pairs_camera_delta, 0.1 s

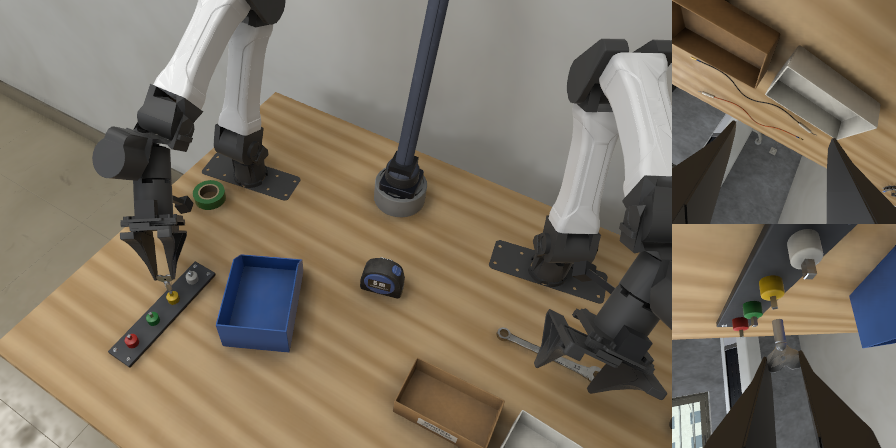R -277 79 916, 5 100 -2, 100 -5 4, 25. L 304 195 749, -41 86 32, 90 43 -1, 75. Camera 841, 0 -63 -78

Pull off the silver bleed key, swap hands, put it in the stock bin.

R: position x=+0 y=-7 z=-8 rotation rx=+0.0 ry=+0.0 rz=-0.1 grip=-10 | L: position x=+0 y=+0 z=+0 rotation rx=+0.1 ry=-0.1 rz=+0.0
